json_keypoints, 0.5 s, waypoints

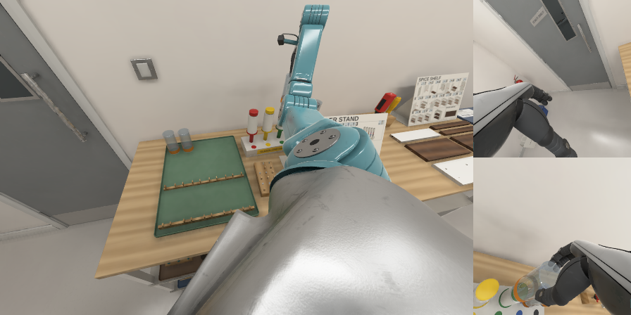R 253 -805 375, -1 -1 -100, 29 -96 1, 50, tips 15 13 125, 22 79 125, 4 78 125. L 458 334 529, 0 0 -100, -100 0 0, 96, tips 15 12 123, 21 -106 124, 4 -106 125. Base. Head -58 46. Camera 78 -68 619, 37 -59 -72, -85 -53 0
{"right": {"points": [254.2, -804.2, 494.8, 243.1, -771.7, 374.6, 263.5, -838.6, 375.0], "thumb": [15.5, 13.3, 124.6], "index": [21.7, 78.6, 125.2], "middle": [4.0, 77.7, 125.3]}, "left": {"points": [458.4, 334.6, 648.6, 400.4, 334.5, 528.7, 516.4, 334.4, 528.6], "thumb": [15.1, 12.0, 123.1], "index": [21.2, -105.7, 124.2], "middle": [4.1, -106.2, 125.3]}, "base": [0.0, 0.0, 0.000], "head": [-1.015, 0.799]}

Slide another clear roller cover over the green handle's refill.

{"right": {"points": [253.8, -806.1, 412.0, 243.7, -778.7, 292.3, 259.9, -831.9, 291.7], "thumb": [17.2, 41.4, 118.7], "index": [20.6, 61.3, 122.2], "middle": [4.6, 67.6, 122.6]}, "left": {"points": [458.3, 334.5, 649.0, 400.3, 334.4, 529.0, 516.3, 334.3, 529.0]}, "base": [-0.2, -0.2, 0.000]}
